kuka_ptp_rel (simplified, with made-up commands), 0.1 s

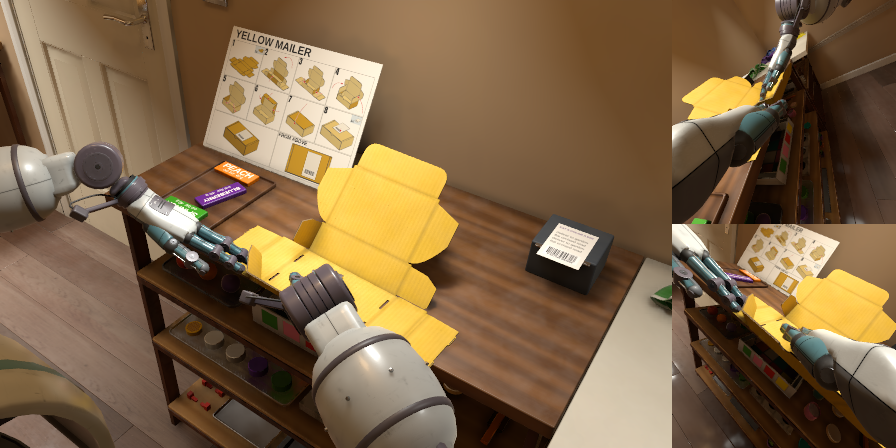R joints 69 42 -61 119 35 -65 50, 647 -27 827, -1 18 -98, 93 35 5, 35, tips 73 128 91, 37 177 119, 6 189 126. L joints 51 58 -32 109 87 -59 -38, 632 255 838, 5 -11 -99, -41 90 -12, 35, tips 73 -128 92, 37 -177 119, 8 -189 127. Torso joints 446. Base. Camera 56 -507 1624, 66 47 -59, 59 -81 1

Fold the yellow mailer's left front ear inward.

R: PTP_REL {A1 0.00, A2 -0.02, A3 -0.01, A4 0.17, A5 -0.13, A6 -0.15, A7 0.12}
R: GRIP(20.0)
L: PTP_REL {A1 0.94, A2 -0.42, A3 -0.37, A4 -0.13, A5 -0.43, A6 -1.06, A7 0.27}
L: GRIP(35.3)
